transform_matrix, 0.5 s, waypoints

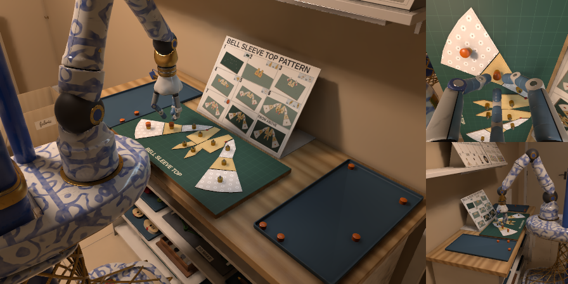R 403 136 75, 1 0 -100, 87 -50 0, 24, tips 0 -20 146, 17 9 146, -18 10 146. Base. Camera -207 -798 693, 54 63 -55, 76 -65 0
matrix: 0.495 0.869 0.005 0.403 0.869 -0.495 0.000 0.136 0.003 0.005 -1.000 0.075; gripper: 0.024; thumb: 0.000 -0.020 0.146; index: 0.017 0.009 0.146; middle: -0.018 0.010 0.146
base: 0.000 0.000 0.000

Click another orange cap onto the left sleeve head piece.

matrix: 0.014 1.000 0.004 0.389 1.000 -0.014 0.003 0.225 0.003 0.004 -1.000 0.081; gripper: 0.028; thumb: 0.000 -0.022 0.146; index: 0.019 0.011 0.146; middle: -0.020 0.011 0.146
